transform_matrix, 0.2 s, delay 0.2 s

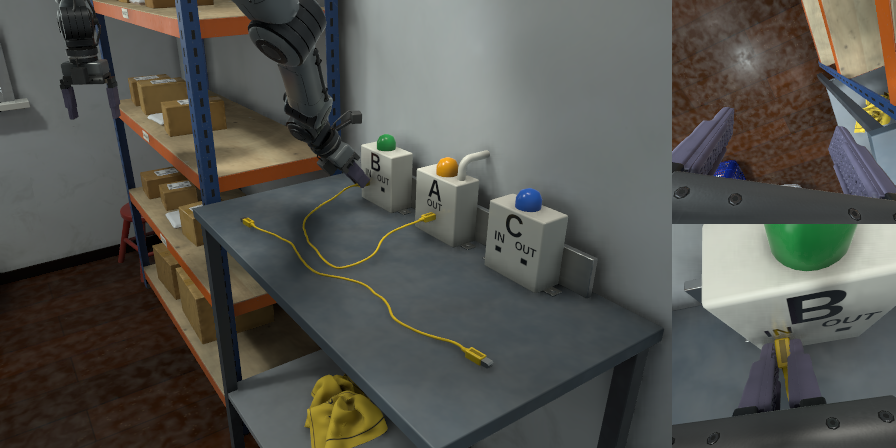R 621 -111 862, 62 -19 -76, -29 -96 0, 14. L 269 431 1012, 0 0 -100, 65 -76 0, 94. Base. Camera -360 -939 1337, 67 62 -42, 67 -74 -3
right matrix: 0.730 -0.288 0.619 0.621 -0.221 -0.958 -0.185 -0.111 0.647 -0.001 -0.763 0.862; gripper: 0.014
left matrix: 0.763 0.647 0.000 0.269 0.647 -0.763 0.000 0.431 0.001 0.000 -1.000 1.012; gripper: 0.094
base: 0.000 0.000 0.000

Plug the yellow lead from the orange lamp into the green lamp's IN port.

right matrix: 0.730 -0.288 0.619 0.620 -0.221 -0.958 -0.185 -0.111 0.646 -0.001 -0.763 0.862; gripper: 0.040
left matrix: 0.763 0.647 0.000 0.269 0.647 -0.763 0.000 0.431 0.000 0.000 -1.000 1.012
